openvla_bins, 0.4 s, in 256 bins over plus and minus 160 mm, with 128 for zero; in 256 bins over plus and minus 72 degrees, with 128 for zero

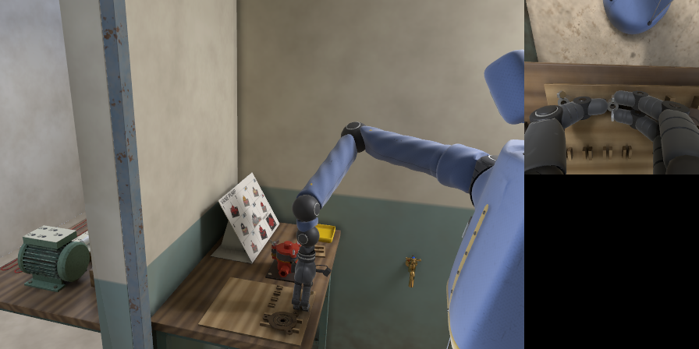R 144 459 1446, -3 97 26, -31 23 -92, 8, tips 0 -17 158, 15 12 159, -15 14 160. Base. Camera 882, 1 -95 -30

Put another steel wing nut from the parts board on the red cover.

128 113 123 128 128 128 0 128 128 128 128 127 129 128 127 128 128 128 128
